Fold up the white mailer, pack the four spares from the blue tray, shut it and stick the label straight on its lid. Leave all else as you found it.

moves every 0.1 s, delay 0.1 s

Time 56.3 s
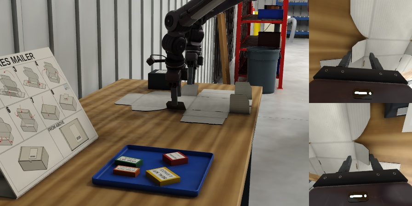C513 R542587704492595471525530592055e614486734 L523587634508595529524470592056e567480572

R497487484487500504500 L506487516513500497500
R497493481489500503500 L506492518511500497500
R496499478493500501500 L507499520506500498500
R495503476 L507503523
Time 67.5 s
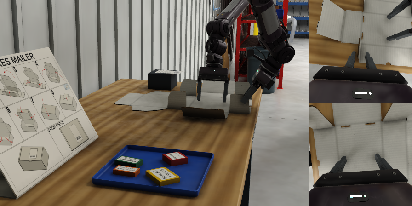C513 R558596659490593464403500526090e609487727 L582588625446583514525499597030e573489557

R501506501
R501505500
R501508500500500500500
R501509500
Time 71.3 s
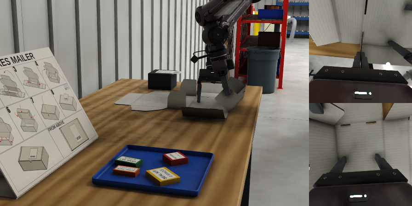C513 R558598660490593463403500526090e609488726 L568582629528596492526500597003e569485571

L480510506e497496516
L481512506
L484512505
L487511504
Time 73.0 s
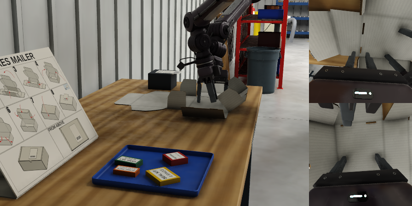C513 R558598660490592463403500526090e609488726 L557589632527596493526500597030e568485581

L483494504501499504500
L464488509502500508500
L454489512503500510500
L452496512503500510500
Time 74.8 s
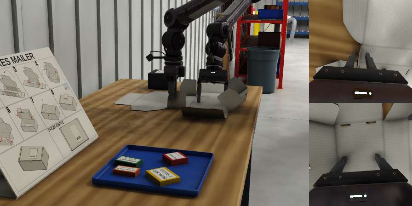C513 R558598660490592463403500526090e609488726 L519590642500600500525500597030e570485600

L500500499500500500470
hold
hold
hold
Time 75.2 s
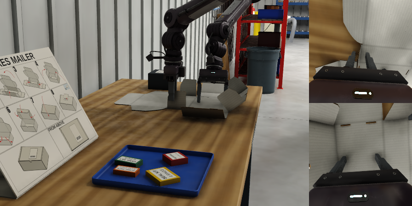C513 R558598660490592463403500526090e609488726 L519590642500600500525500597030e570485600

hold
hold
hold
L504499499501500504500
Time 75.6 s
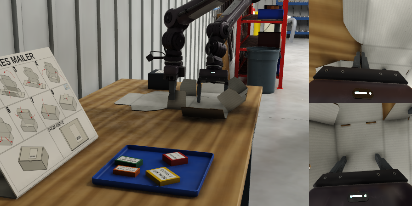C513 R558598660490592463403500526090e609488726 L519590642500600500525500597003e570485600

L505496498502500510500e493497459
L506494498504500514500
L507493497505500515500
L509493497505500517500
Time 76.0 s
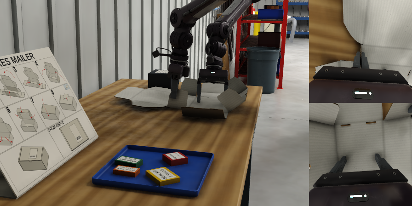C513 R558598660490592463403500526090e609488726 L520588642486599503526501597002e568484586

L510493497505500517500
L510493497505500517500
L511494498505500517500e503498479
L512494498505500517500
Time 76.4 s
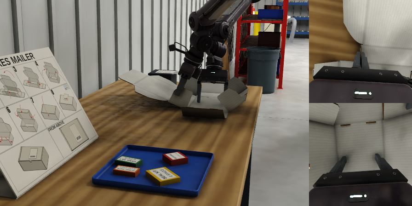C513 R558598659490592463403500526090e609488726 L524585641459591511526500597002e568483570

L512495498505500517500
L512496498504500515500
L508498498503500508500
hold
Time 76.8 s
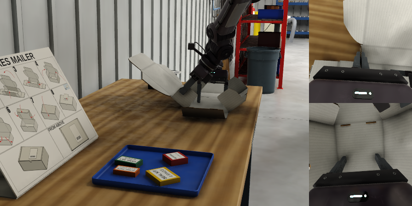C513 R558598659490593463403500526090e609488726 L528583639436575516525500597002e570483563

L503499500500500499500
hold
hold
L510499499500500499505
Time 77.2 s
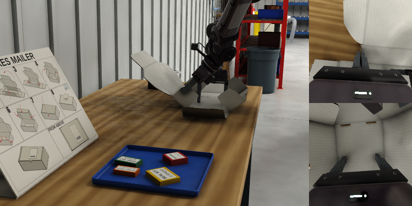C513 R558598659490593463403500525090e609488726 L528583639435574517525500597002e570483563

L518499497e500498497
L522500496
L523502497
L523505498499501493500
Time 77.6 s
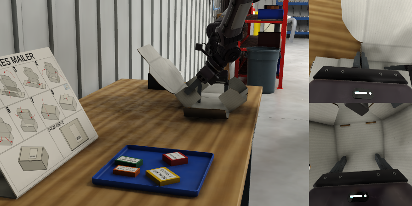C513 R559598659491593463403500524089e609488726 L532583637434573516524500597003e570483562

L522507498498502488500
L521509498497501486500
L521512498497501486500e501505501
L518512498498502488500e500503503
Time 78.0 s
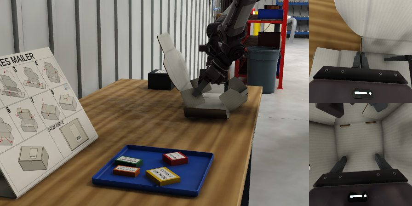C513 R559598659491593463403500524089e609488726 L540585636443581514524500597003e571485560

L516512499498502489500
L513511499498501490500
L510510500499501492500
L507510501500502498500
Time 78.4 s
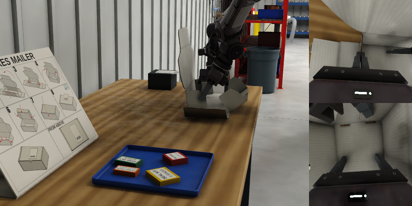C513 R559598659491592463403500524089e609488726 L545589634455588511524500597003e571487561

L503509502501502503500
L501507502501501503500
hold
hold
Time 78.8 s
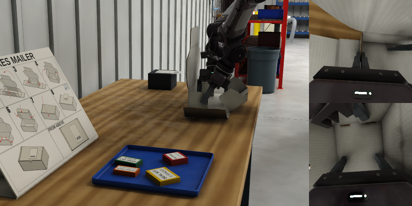C513 R559598659491592463403500524089e609488726 L547591634453588512524500597003e572488561

R500493502501500500460 L499504502500501499490
R499477503501500500460
R501464506502499500460e499475511
R508462512505499499500
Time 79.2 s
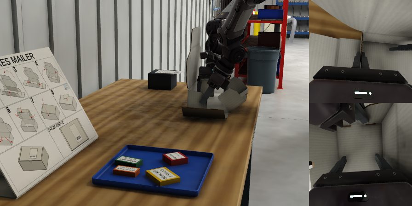C513 R558593660491593464403500524090e609486728 L546592635453587512525500597003e572488561

R510462517508500498460
R513465522510500497500
R519471526511500497500
R526479529512500497500e504477509
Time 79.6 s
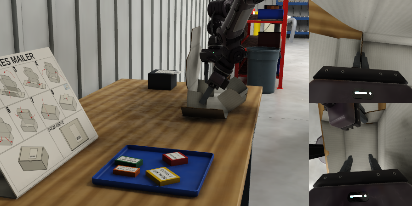C513 R562577667493596474403500523048e610473734 L546592635453587512525500597002e572488561

R532489531512500497500
R535496530511500497500
R535499528510500497500
R532500526509500497500
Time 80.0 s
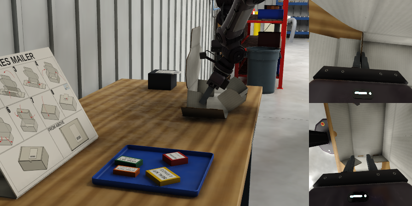C513 R575571680497600491403500524036e614466739 L546592635453587512525500597002e572488561

R520500516506500498500
hold
hold
hold
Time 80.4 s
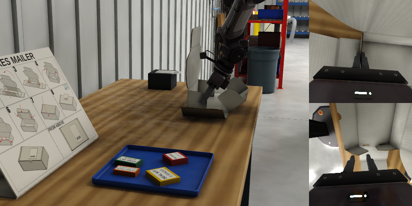C513 R584571687500600500403500523036e616464742 L546592635453587512525500597002e572488561

R502508499500501500500
R503515499500502500500
R501515499
R497511500500501500500e495505494
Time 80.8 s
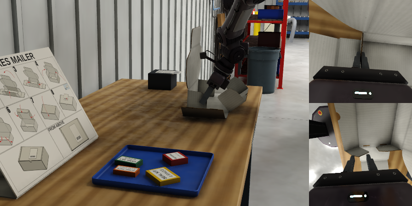C513 R584574687500600500403500525036e616466741 L546592635453587512525500597002e572488561

R492506501e495502494
R488504502e495501494
R487505502
R486507503
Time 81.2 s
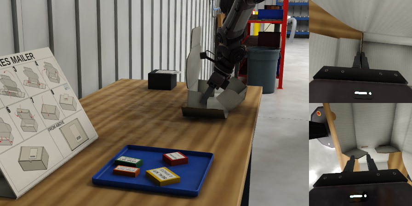C513 R581577687501600500403501526036e614467739 L546592635453587512525500597002e572488561

R486508503
R487509503
R488510503
R488511503
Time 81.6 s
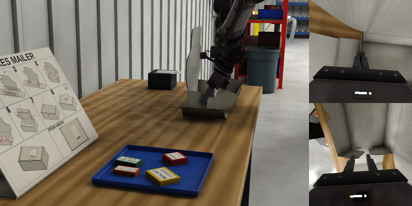C513 R574578688501600500403501526036e612468737 L546592635453587512525500597002e572488561

R489512503
R491512502
R496510501
hold
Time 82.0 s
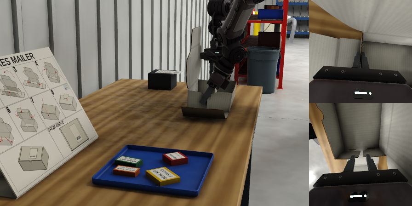C513 R567581690501600500403501526035e610470734 L546592635453587512525500597002e572488561

hold
hold
L501502499500500500526
hold
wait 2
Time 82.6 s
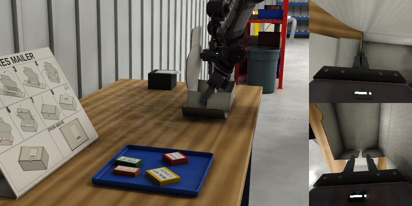C513 R567581690501600500403501526035e610470734 L546592635453587512525500597002e572488561

hold
hold
R504506500 L502500500499500496500
R504508500 L503501499497500489500
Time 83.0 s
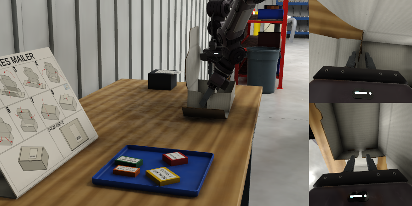C513 R567581690500600500403500526035e610470734 L546592635453588512525500597028e572488561

R504509500 L504500499496500484500
L505500498496500483500
L505500498495500483500e495497515
L505499499495500482500e494497519
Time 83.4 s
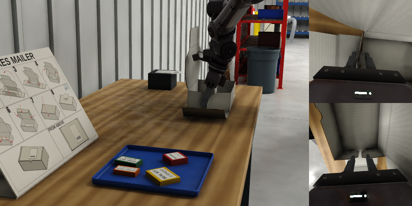C513 R567581690500600500403500526034e610470734 L548593634472596508525500597028e571488563

L504498499495500482500e495498519
L505498498495500483500e496500521
L505499498495500483500e498502523
L505499498496500483500e497502528
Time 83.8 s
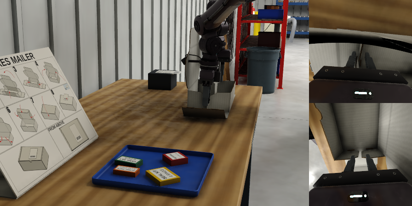C513 R567581690500600500403500526034e610470734 L549592633496600501525500597028e569487571

L505498499497500487500e498501523
L502498500498500494500
hold
hold
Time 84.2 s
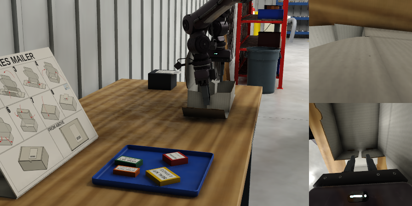C513 R567581690500600500403500526034e610470734 L551592633518598495525500597028e569487579

L501500499500500500472
hold
hold
hold
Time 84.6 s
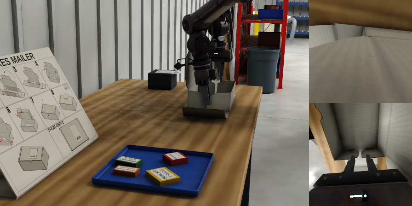C513 R567581690500600500403499526034e610470734 L551592632518598495525500597028e569488579

hold
hold
L500500500
L502502501
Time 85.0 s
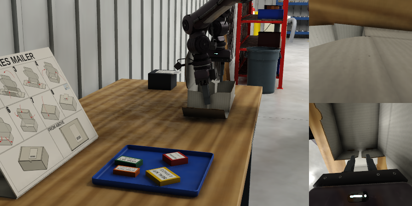C513 R567581690500600500403500526034e610470734 L551592633518598495525500597003e569488579

R504507500 L503504502
R504503500
R504496500
R505486499
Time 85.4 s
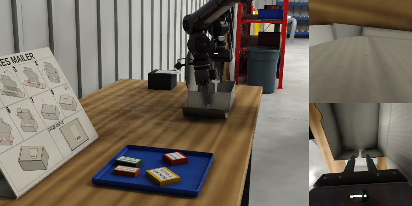C513 R567581690500600500403500526034e610470734 L552592633518598495525500597003e569488579

R505479498e501487503
R503485499
R501495500
hold
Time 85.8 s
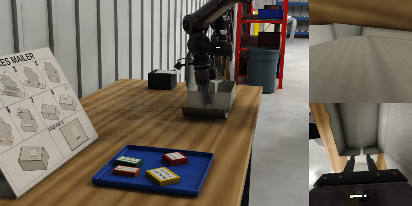C513 R568575690500600500403500526036e611466736 L552592633518598495525500597003e569488579

hold
R504496507498507500534
R507492515496514501500
R508492519496517501500
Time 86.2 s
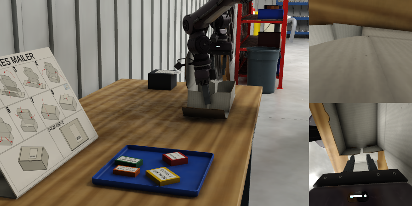C513 R569574692500600498406501533036e612466737 L552592633518598495525500597003e569488579

R507493519496517500500
R506495518495517500500
R505496518495517500500
R505498519496516500500
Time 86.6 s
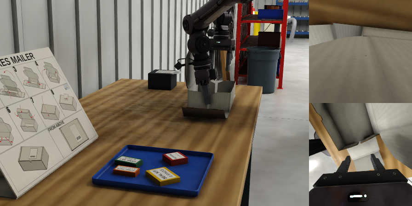C513 R572571700498600491417503556069e622466747 L552592633518598495525500597003e569488579

R504501519496516501500
R504503519496517501500e518501512
R503503519496517500500
R502504519495516500500 L502504499
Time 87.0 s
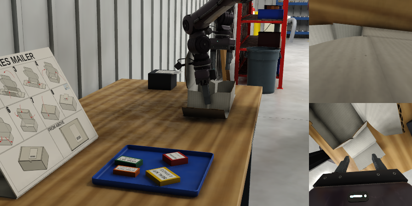C513 R573572709494599486435507575070e631467754 L552592633518598495525500597003e569488579

R502506520495516500500
R502506520496517501500
R502506520496517501500
R502506520496516500500
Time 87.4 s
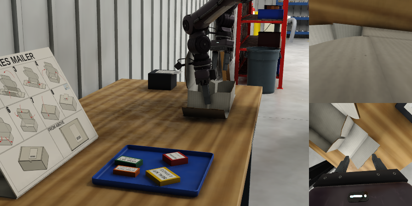C513 R574574718489598481456512589070e640469758 L552592634518598495525500597003e569488579

R502505519496516500500
R502505519496517501500
R502506520496517501500
R502506520495516500500
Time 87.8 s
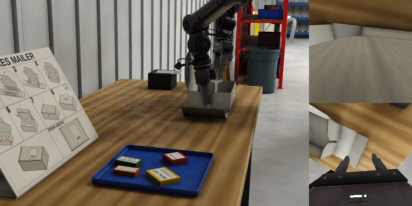C513 R575577726484596479477517596070e647471761 L552592634518598495525500597003e569488579

R502505520495516500500
R502505519496517501500
R501507518496517501500
R501513515497515500500
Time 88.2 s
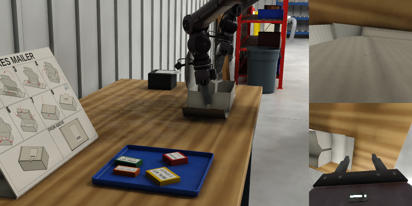C513 R576580737477594477505525597070e654473763 L552592634518598495525500597003e569488579

R500519510497511500500e496506498
R499528501498506501500e489510496
R498533493
R498522489501501500500
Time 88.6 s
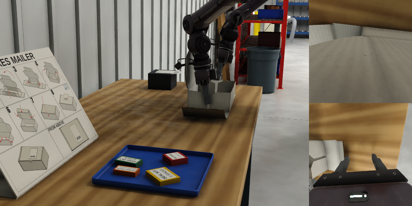C513 R576591740473593476518529594070e653476762 L552592634518598495525500597003e569488579

R497506487
R497494484496499501500
R496487482492498502500
R495488480494498502500
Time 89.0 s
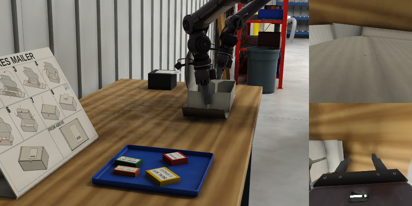C513 R574593734472592473518533593070e650480761 L552592634518598495525500597003e569488579

R495491479
R495496478
R495502479
R497510485505501498500
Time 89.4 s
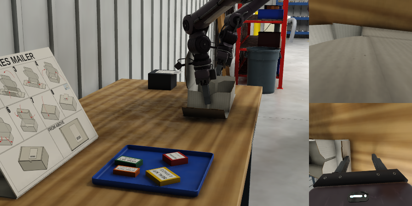C513 R571590726471591469516536592070e650480761 L552592634518598495525500597003e569488579

R499515492510502497500
R501513496511502497500e482503492
R502507498511502497500
R502505499511502497500 L502504499
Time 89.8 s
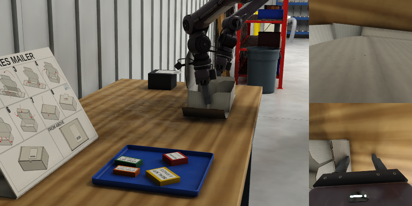C513 R571595723474595482520524595069e644482758 L552592634518598495525500597003e569488579

R502505499510502498500
R501502498505501499500
R500498497498499500500
R499495496493498501500
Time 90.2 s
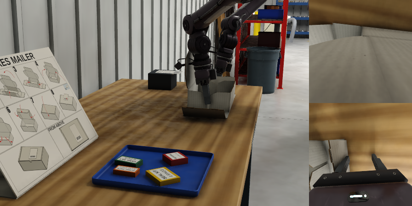C513 R571596723476597492523513596069e640482756 L552592634518598495525500597003e569488579

R498493495490498503500
R497492493488497503500
R497491491488497503500
R497490490491498503500
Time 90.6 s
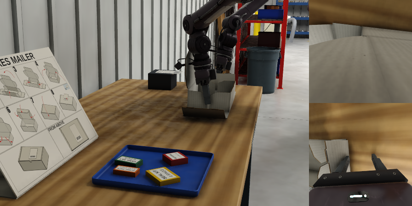C513 R571594722474594476518529594069e644482758 L552592634517598495525500597003e569488579

R497488490494499502500
R497486488
R496485486498499501500
R495485483496499501500
